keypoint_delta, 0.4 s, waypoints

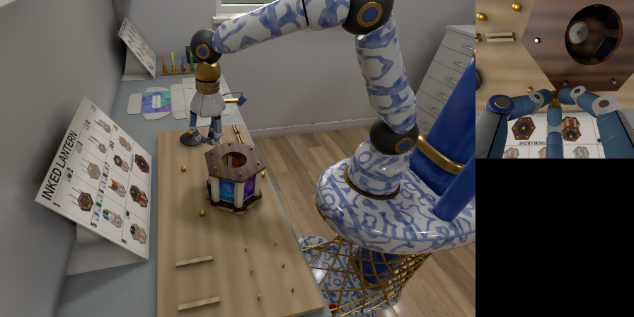R -69 442 620, -2 100 0, -32 -1 -95, 9, tips 0 -12 145, 11 6 145, -11 6 145. Base. Camera 639, 2 64 77, 100 -3 0

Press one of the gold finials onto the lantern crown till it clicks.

R506507487506500513497499485t500525484i469481473m532483473 B500500500
